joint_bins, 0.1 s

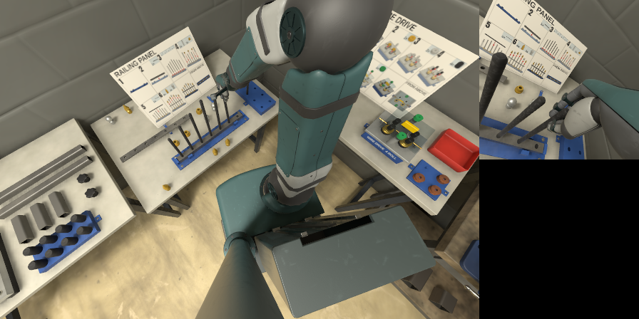R joints -8 10 134 -1 0, 501 75 224, 0 0 -100, 99 13 0, 0, tips 15 37 125, 23 57 126, 6 46 124. Torso joints 648. Base. Camera -6 157 814, 35 -10 -93, -28 -96 0

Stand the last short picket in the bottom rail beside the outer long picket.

129 130 129 125 127 0 128 128 128 128 128 128 128 128 128 128 128 128 128
